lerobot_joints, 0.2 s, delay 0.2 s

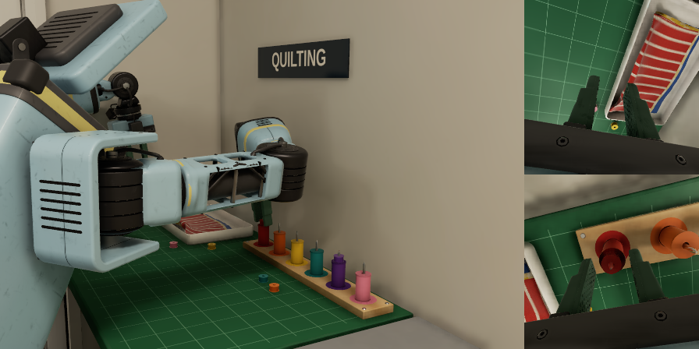R joints 123 27 -81 69 77 -96 77, 668 -220 81, 11 -9 -99, -60 -80 0, 38. L joints 142 21 -94 61 -79 89 -82, 672 149 196, 15 -9 -98, 83 -54 17, 28. Torso joints 279. Base. Camera -527 -767 418, 90 41 -17, 42 -91 0
{"right_j1.pos": 123.4, "right_j2.pos": 27.4, "right_j3.pos": -80.9, "right_j4.pos": 68.7, "right_j5.pos": 77.5, "right_j6.pos": -95.6, "right_j7.pos": 76.9, "right_grip.pos": 35, "left_j1.pos": 141.7, "left_j2.pos": 21.0, "left_j3.pos": -94.1, "left_j4.pos": 61.2, "left_j5.pos": -78.8, "left_j6.pos": 89.4, "left_j7.pos": -82.3, "left_grip.pos": 25, "t1.pos": 279.2, "forward.pos": 0.0, "left.pos": 0.0, "turn_left.pos": 0.0}

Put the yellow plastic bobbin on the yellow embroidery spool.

{"right_j1.pos": 123.3, "right_j2.pos": 28.5, "right_j3.pos": -80.0, "right_j4.pos": 76.4, "right_j5.pos": 78.1, "right_j6.pos": -97.9, "right_j7.pos": 83.1, "right_grip.pos": 35, "left_j1.pos": 141.7, "left_j2.pos": 21.0, "left_j3.pos": -94.1, "left_j4.pos": 61.2, "left_j5.pos": -78.8, "left_j6.pos": 89.4, "left_j7.pos": -82.3, "left_grip.pos": 25, "t1.pos": 279.2, "forward.pos": 0.1, "left.pos": 0.0, "turn_left.pos": 0.0}
